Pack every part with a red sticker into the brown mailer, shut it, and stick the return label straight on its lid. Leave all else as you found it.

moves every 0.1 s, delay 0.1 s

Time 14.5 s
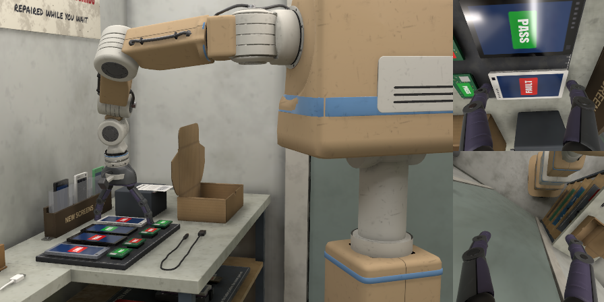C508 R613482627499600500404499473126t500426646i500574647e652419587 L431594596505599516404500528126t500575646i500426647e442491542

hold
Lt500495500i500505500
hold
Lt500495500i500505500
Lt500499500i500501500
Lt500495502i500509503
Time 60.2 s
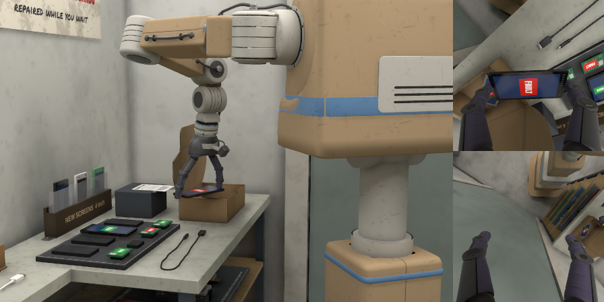C508 R613482627499600500404499473126t500426646i500574647e652419587 L481576601488599512430500429120t500569647i500432647e452483561

L511497543501482500500e534498532
L511498543501481500500
L510498543501481500500
L510498541501482500500
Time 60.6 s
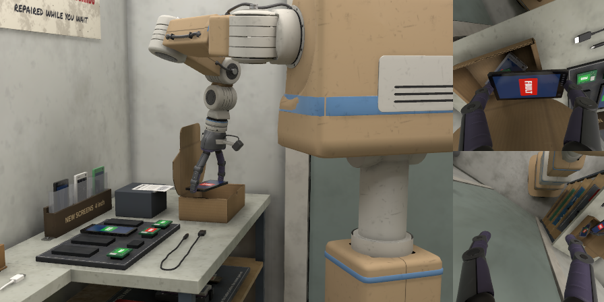C508 R613482627499600500404499473126t500426646i500574647e652419587 L485575618485599508450500414120t500569647i500432647e466482575

L509499535501485500500e545503523
Re498500501 L507501527501488501500e540503518
L504504517501493501500
L501504507501496500500
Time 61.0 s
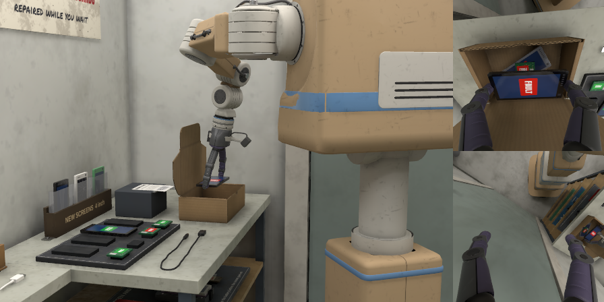C508 R613482628499600500404499473126t500426646i500574647e653418588 L489577634483598504472499404120t500569647i500432647e483483585

hold
hold
hold
hold
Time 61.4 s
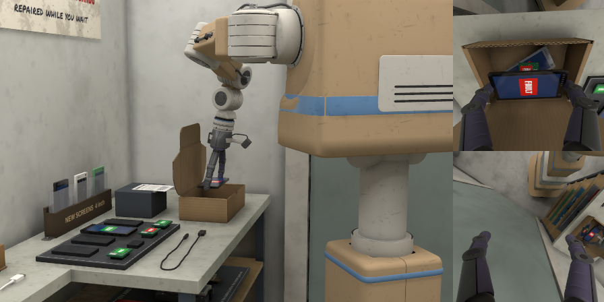C508 R613482627499600500404499473126t500426646i500574647e652419587 L489577636483599504474500403120t500569647i500432647e486485586

hold
L499499498
L499500497
hold
hold
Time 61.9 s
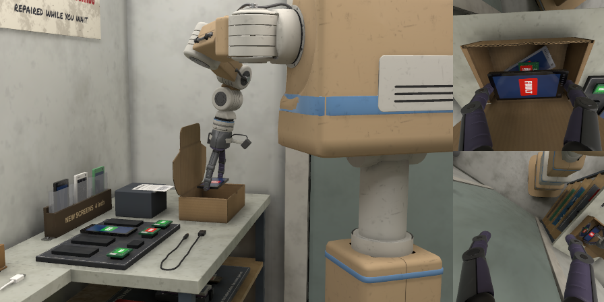C508 R613482627499600500404499473126t500426646i500574647e652419587 L488577636483599505474500403120t500569647i500432647e486485586

hold
L500510498500500501500
L500522498
L500527499
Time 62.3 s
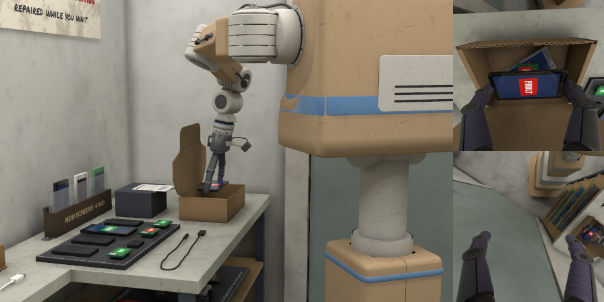C508 R613482627499600500404499473126t500426646i500574647e652419587 L488581635483598504474500403120t500569647i500432647e486486586

L500526499
L500522498
L500516498
L499508497
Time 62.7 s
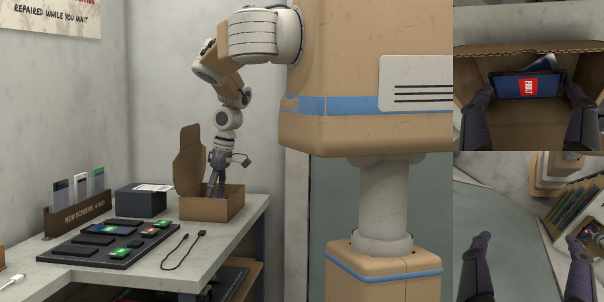C508 R613482627499600500404499473126t500426646i500574647e652419587 L488592635483598504474500403120t500569647i500432647e491495586

L500501498
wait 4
Lt500493502i500512503
Lt500499500i500500501
Lt500502500i500498500
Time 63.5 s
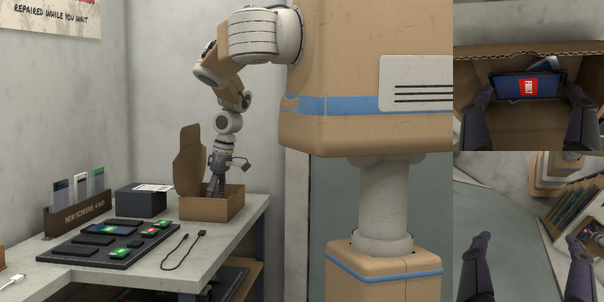C508 R613482627499600500404499473126t500426646i500574647e652419587 L488593636483598504474500403121t500569647i500432647e491497586

Lt500504500i500496500
Lt500504500
hold
hold
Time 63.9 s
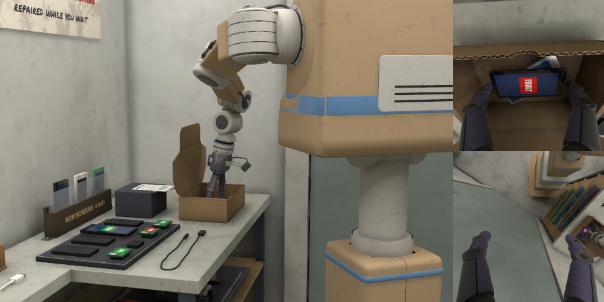C508 R613482627499600500404499473126t500426646i500574647e652419587 L488593636483598505474500403126t500572646i500428647e491497586

hold
L500494498i500499500
L500486498
L500480498
L500479498
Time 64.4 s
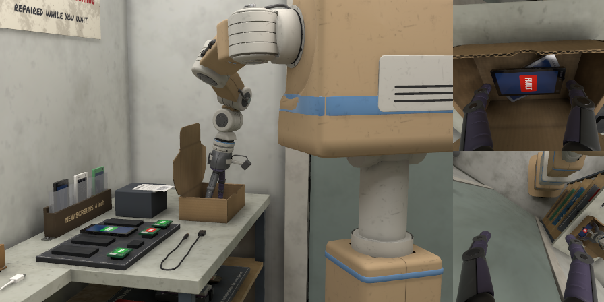C508 R613482627499600500404499473126t500426646i500574647e652419587 L488591636483598505474500403126t500574646i500426647e490495586

L500485498
L500493497
hold
L500498498
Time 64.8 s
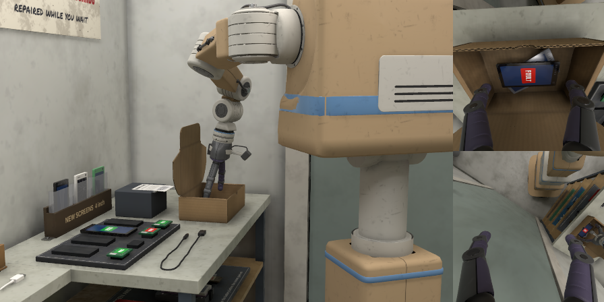C508 R613482627499600500404499473126t500426646i500574647e652419587 L488585635483598505474500403126t500574646i500426647e488491586

hold
hold
L500488498t500495500i500506500
L500476497t500488500i500512500
L498470489i500511500e485478496
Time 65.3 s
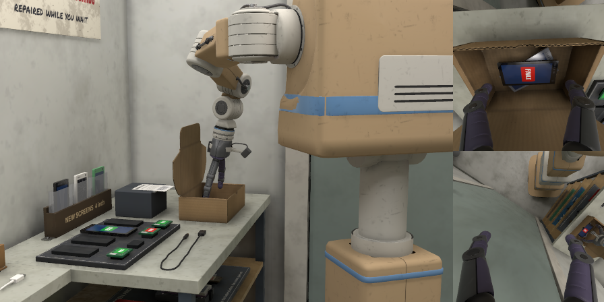C508 R613482627499600500404499473126t500426646i500574647e652419587 L488583635483598505474500403126t500573647i500427647e487490586

L495471479t500491499i500510499e476475491
L492481464t500494499i500511499e469477485
L490491452t500495500i500511500e462482479
L488497446t500494500i500512500
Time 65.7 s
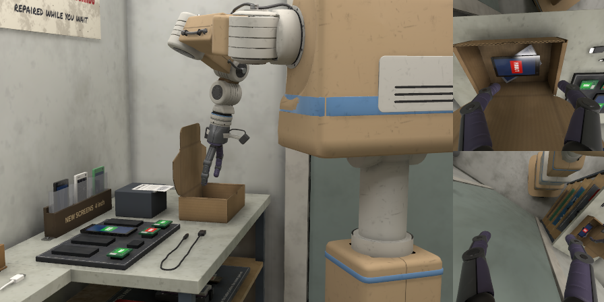C508 R613482627499600500404499473126t500426646i500574647e652419587 L486572625482598505474500403098t500559646i500444646e477479582

L487497445t500493500i500513500
L488497447t500492500i500512500
L487498447t500492500i500505500
L483498450t500492500i500505500
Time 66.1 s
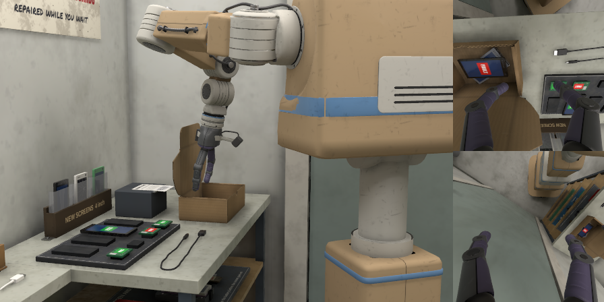C508 R613482627499600500404499473126t500426646i500574647e652419587 L481571602482598506474501403076t500550646i500458647e460477570

L477499452t500492500i500504500e471498465
L469500455t500492500i500504500
L464501461t500501500i500504500
L460502465499500500500t500497500i500511499
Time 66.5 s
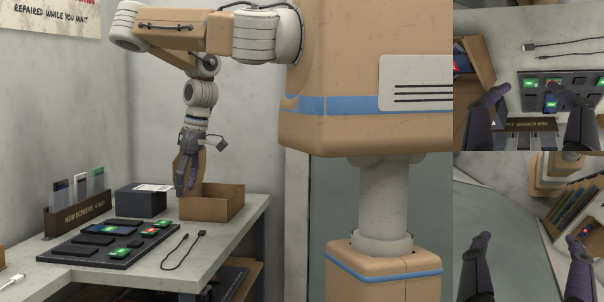C508 R613482627499600500404499473126t500426646i500574647e652419587 L469572583483598505474501403062t500540646i500462647e448476554

L460504471i500503500
L467512478t500491499i500508499
L476519484t500498500i500495501
L487521491
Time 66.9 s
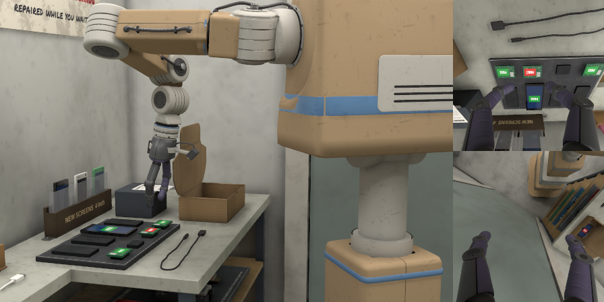C508 R613482627499600500404499473126t500426646i500574647e652419587 L455575572483599505474500403053t500538646i500468646e439480533

L495519496
L500510498i500497500
L501502499
hold
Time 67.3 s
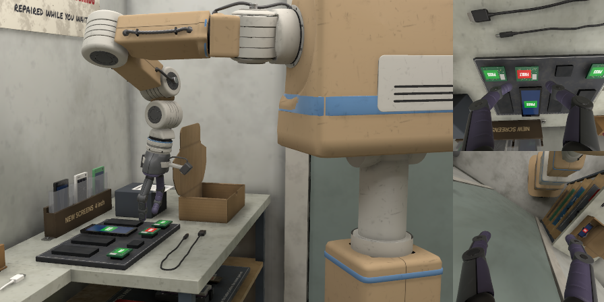C508 R613482627499600500404499473126t500426646i500574647e652419587 L451583570483598504474500403057t500538646i500464647e438484530

hold
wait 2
L502498500
L503497501
hold
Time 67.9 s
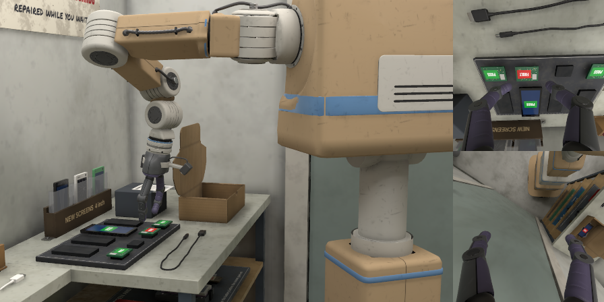C508 R613482627499600500404499473126t500426646i500574647e652419587 L451583570483598505474500403058t500538646i500463647e438484530

L502498500
hold
hold
L501507499500501500500
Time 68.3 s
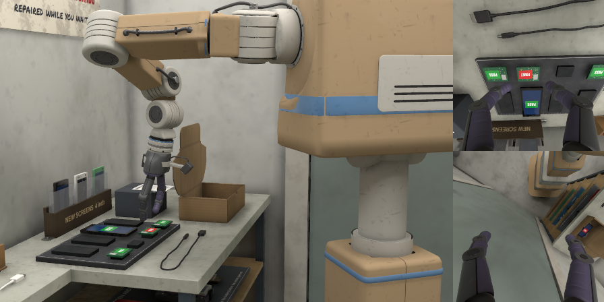C508 R613482627499600500404499473126t500426646i500574647e652419587 L452583570483598505474500403058t500538646i500463647e438484531

L501515498
L501516498500501500500e501513502
L501515499
L501513499
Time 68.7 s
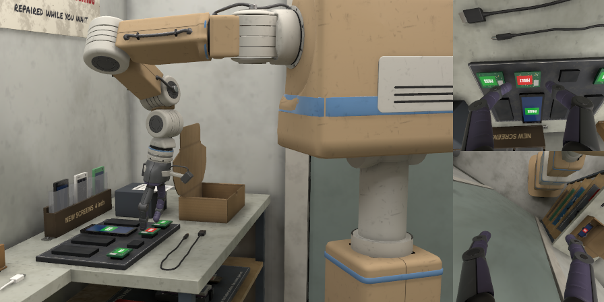C508 R613482627499600500404499473126t500426646i500574647e652419587 L452588570483598504473500404058t500538646i500463647e438487532

L502511499
L501506499
L501501499
hold
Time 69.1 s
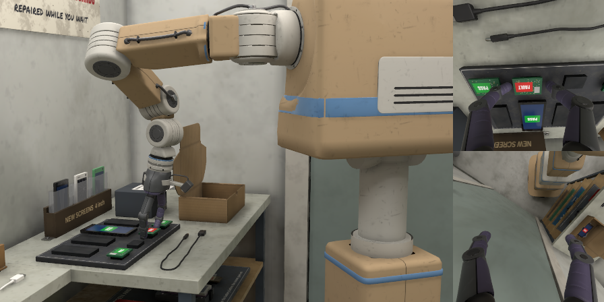C508 R613482627499600500404499473126t500426646i500574647e652419587 L451593570483598505473500404058t500538646i500463647e439490533

hold
Lt500495500i500505500
L501498500
Lt500495500i500505500
Lt500495500i500506500
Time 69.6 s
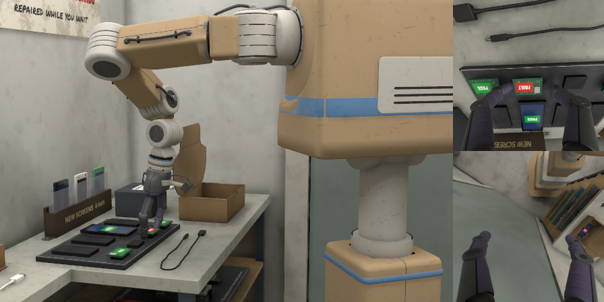C508 R613482627499600500404499473126t500426646i500574647e651419587 L451593570483598505473500404050t500534646i500467647e439490533

Lt500497499i500504499
Lt500494499i500510498
Lt500490498i500516496
Lt500489497i500517495
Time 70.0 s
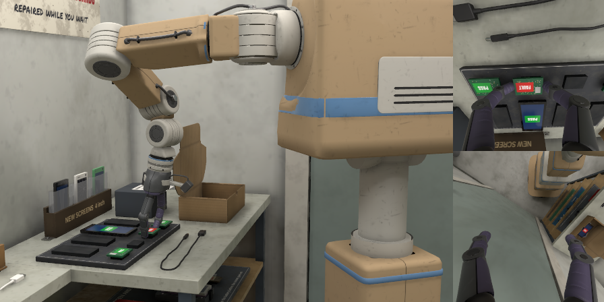C508 R613482627499600500404499473126t500426646i500574647e651419587 L451593570483598505473500404046t500532646i500469647e439490533

Lt500488497i500517496
hold
L501497499t500488497
L501488499i500517496
L502478500
L505471502
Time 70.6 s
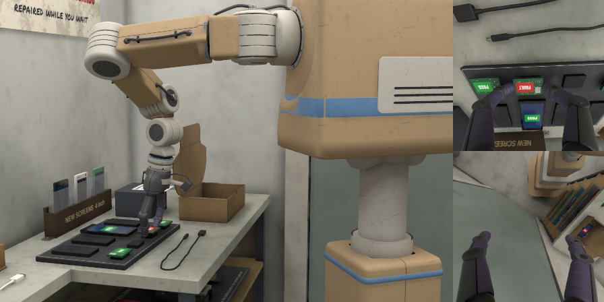C508 R613482627499600500404499473126t500426646i500574647e651419587 L451592570483598505473500404045t500531646i500470646e439489532

L510471505
L521476512
L533483519
L540487525
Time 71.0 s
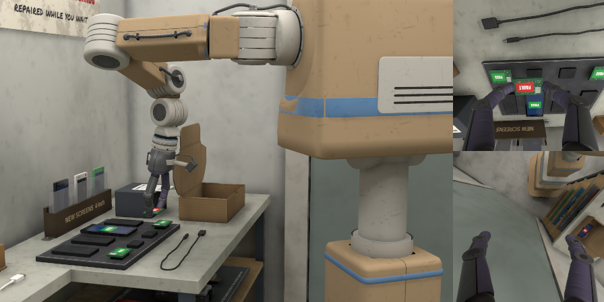C508 R613482627499600500404499473126t500426646i500574647e652419587 L456581573483598505473500404045t500531646i500470646e439485534

L541490528e524487553
L539492533500499500500e529485553
L534492537e530489546
L528494541e528496537
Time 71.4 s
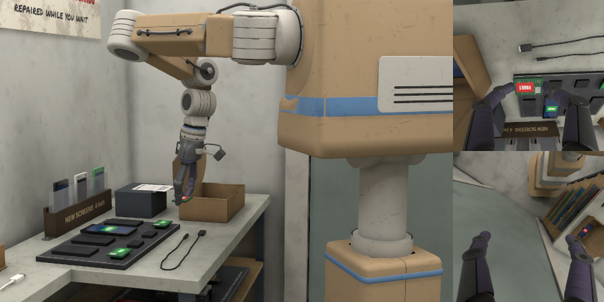C508 R613482627499600500404499473126t500426646i500574647e652419587 L472577586483598505473500404045t500531646i500470646e448481556

L522496544e528499532
L517498548e530501530
L513498549e530502527
L512498548e534504526
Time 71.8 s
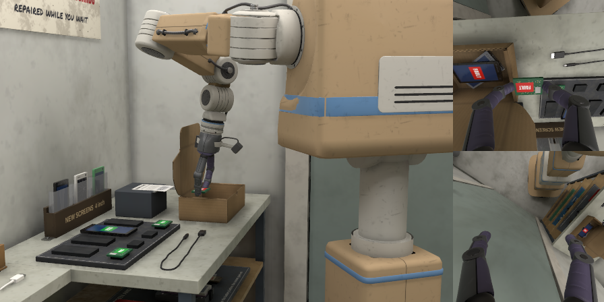C508 R613482627499600500404499473126t500426646i500574647e652419587 L482575605483598504474499404045t500531646i500470646e461480571

L512498548e536504525
L511498545e540505523
L509498540
L506502530
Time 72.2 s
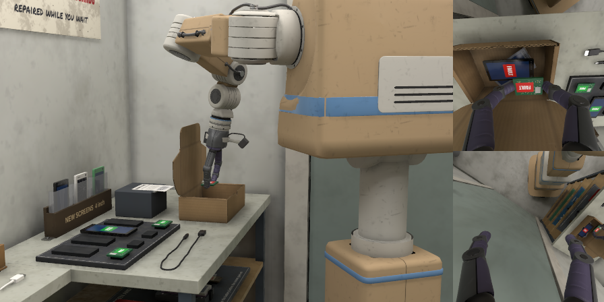C508 R613482627499600500404499473126t500426646i500574647e652419587 L486575624483599504474499404045t500531646i500470646e476481582

L504505519
L501504507
L500500501
hold
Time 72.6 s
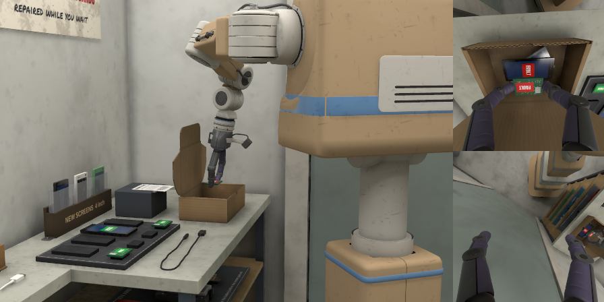C508 R613482628499600500404499473126t500426646i500574647e652419587 L489577636483599504473499404045t500531646i500470646e487484586

hold
hold
hold
L499499497
L498499496
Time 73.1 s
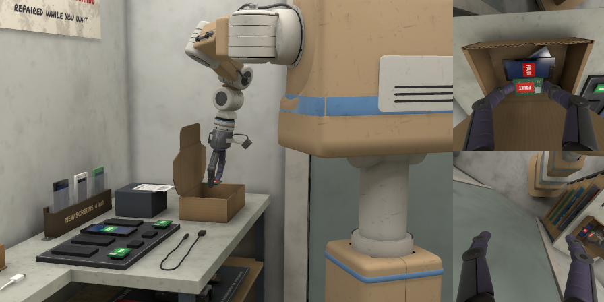C508 R613482627499600500404499473126t500426646i500574647e652419587 L489577636483598505473500404045t500531646i500470646e487484586

hold
hold
Rt500502500i500498500 L500509498500499500500
Rt500512500i500488500 L500519498
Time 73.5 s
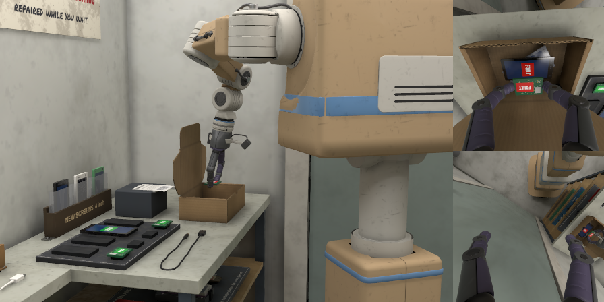C508 R613482627499600500404499473126t500426646i500574647e652419587 L488578635483598505474500404045t500531646i500470646e486484586

L500523498
Rt500510499i500489499 L500521499
Rt500507499i500490499 L500517498
Rt500506500i500489500 L501513498
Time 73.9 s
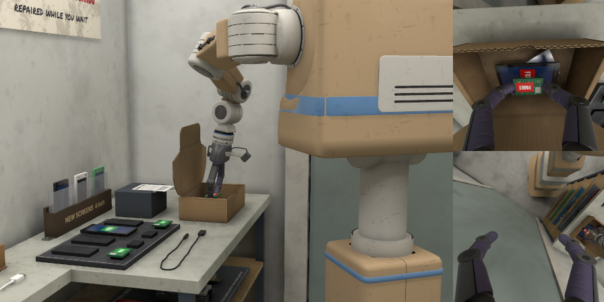C508 R613482627499600500404499473107t500438646i500561647e652419587 L488586635483598504474500403045t500531646i500470646e489491586

Rt500506500i500488500 L500506498
Rt500506500i500487500
Rt500507500i500488500 L500499498
Rt500508500i500488500
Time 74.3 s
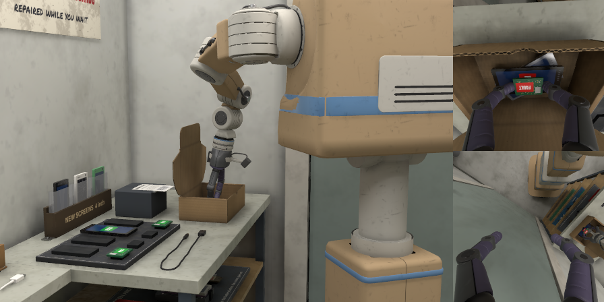C508 R613482627499600500404499473082t500447646i500545647e652419587 L488590635483598504474500403045t500531646i500470646e490494586

Rt500508500i500488500
Rt500508500i500488500
R500499497t500508500i500488500
Rt500509500i500489500
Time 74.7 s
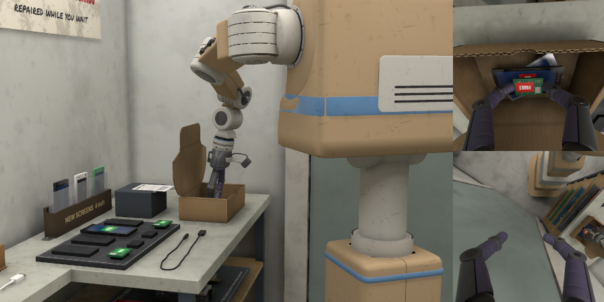C508 R613482627499600500404499473061t500455646i500533647e652419587 L488590635483598504474500403045t500531646i500470646e490494586

R500498497t500512500i500495500
Rt500512500i500495500
Rt500512500
Rt500502500i500495499
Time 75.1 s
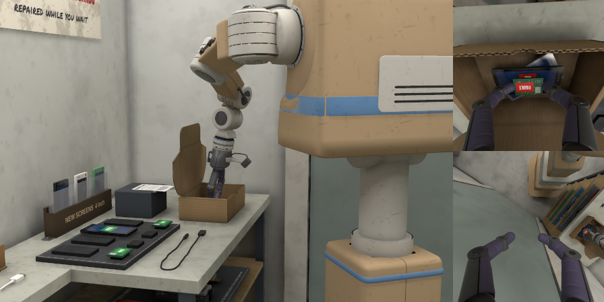C508 R613482627499600500404499473037t500470646i500523647e652419587 L488590635483598504474500403045t500531646i500470646e490494586

Rt500508498i500484495
Rt500503499i500496499 Lt500494499i500509498
Rt500509498i500491497 Lt500501500i500501500
Rt500500501i500509502 Lt500502500i500498500
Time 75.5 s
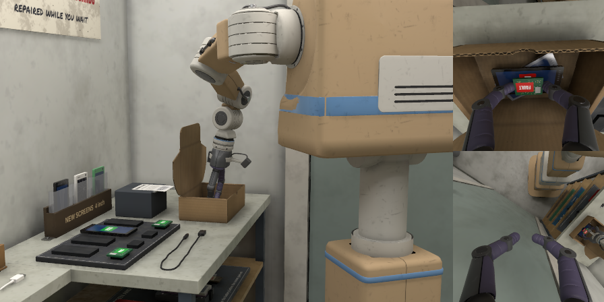C508 R613482627499600500404499473020t500477645i500514644e652419587 L488590635483598504474500403045t500531646i500469646e490494586

Ri500508502 Lt500504500i500496500
Lt500504500i500495500
Lt500503500
hold
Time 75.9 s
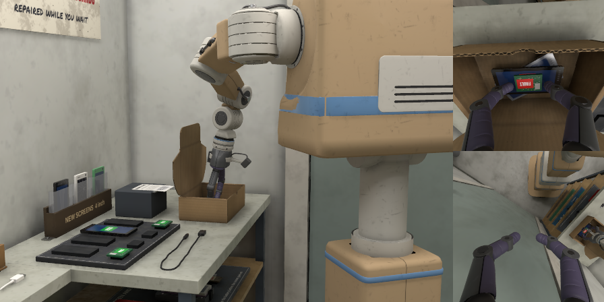C508 R613482627499600500404499473027t500477646i500521646e652419587 L488590635483598504474500403054t500536646i500465647e490494586

Lt500501500
L500492498
L500481498
L500470497500501500500
L499463495500502500500
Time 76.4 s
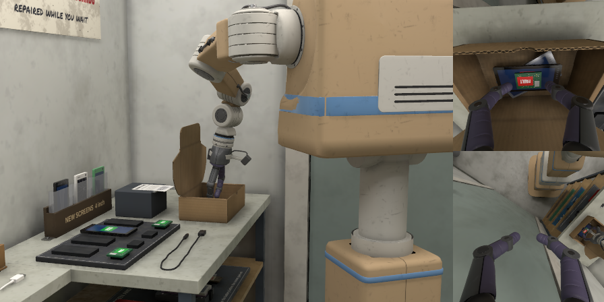C508 R613482627499600500404499473028t500477646i500522646e652419587 L488587635483598505474500403057t500537646i500464647e488492586

L497461489501506501500
L495465481501512503500e475469489
R500499498 L494469476501516504500
L493471474502518504500
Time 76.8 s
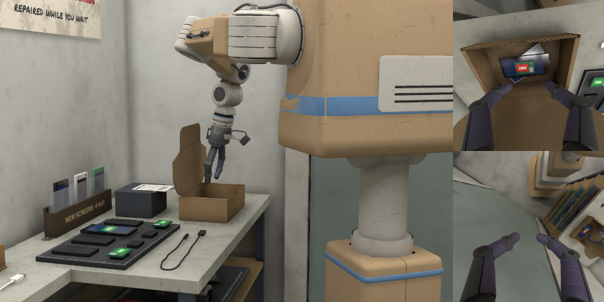C508 R613482627499600500404499473028t500477646i500522646e652419587 L488574633482598507468501405057t500537646i500464647e479480583

L494472474502519504500
L494473474502519504500
L494474474501518504500
L493474474501518504500e483475478
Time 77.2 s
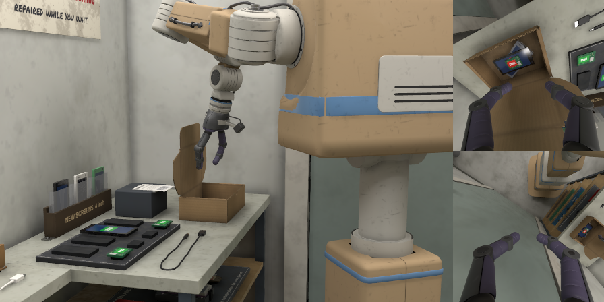C508 R613482627499600500404499473028t500477646i500522646e652419587 L484560621479596517441502420057t500537646i500464647e467469574

L493476476502518504500e486473477
L492478478502519504500e485480476
L492483482501518504500
L490488486501518504500
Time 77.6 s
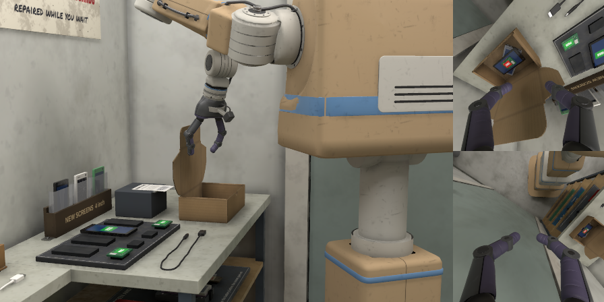C508 R613482627499600500404499473028t500477646i500522646e652419587 L481550612479594527421500439057t500537646i500464647e460459563

L488493489502518504500
L487497492502518504500
L487499494502518504500
L488500495502518504500
